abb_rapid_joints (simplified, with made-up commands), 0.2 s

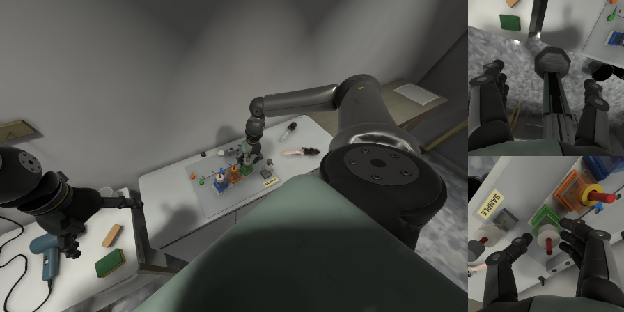R joints 71 70 -98 101 -64 -10 77, 442 -409 117, 2 4 -100, 74 67 5, 46, tips 0 -32 145, 23 30 146, 0 32 146, -23 30 146. L joints 122 33 -107 131 -73 21 -83, 391 124 381, 0 0 -100, 0 -100 0, 126, tips 0 76 145, 23 -74 147, 0 -74 147, -23 -74 147. Torso joints 883. Base. Head -39 53. Camera 112 -48 801, 47 -38 -80, -63 -78 0
T_ROB_R: MoveAbsJ [71.1,69.7,-97.7,101.0,-63.7,-9.6,76.5], v10, fine, tool0;
T_ROB_R: g_MoveTo 46.5;
T_ROB_R: Set_thumb [0.0,-32.3,145.0];
T_ROB_R: Set_index [23.0,30.3,146.4];
T_ROB_R: Set_middle [0.0,31.9,146.5];
T_ROB_R: Set_ring [-23.0,30.3,146.2];
T_ROB_L: MoveAbsJ [122.0,33.3,-107.2,131.2,-73.2,20.6,-83.1], v10, fine, tool0;
T_ROB_L: g_MoveTo 126.1;
T_ROB_L: Set_thumb [0.0,75.7,144.9];
T_ROB_L: Set_index [23.0,-74.1,146.5];
T_ROB_L: Set_middle [0.0,-74.1,146.5];
T_ROB_L: Set_ring [-23.0,-74.1,146.5];
Set_torso [882.9];
Set_base [0.0,0.0,0.0];
Set_head [-38.9,53.1];

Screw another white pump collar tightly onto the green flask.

T_ROB_R: MoveAbsJ [72.4,68.7,-98.8,99.2,-64.6,-7.7,46.7], v40, fine, tool0;
T_ROB_R: g_MoveTo 45.4;
T_ROB_R: Set_thumb [0.0,-32.2,145.1];
T_ROB_R: Set_index [23.0,30.2,146.0];
T_ROB_R: Set_middle [0.0,31.3,146.4];
T_ROB_R: Set_ring [-23.0,30.4,146.3];
Set_base [-0.1,-0.2,0.0];
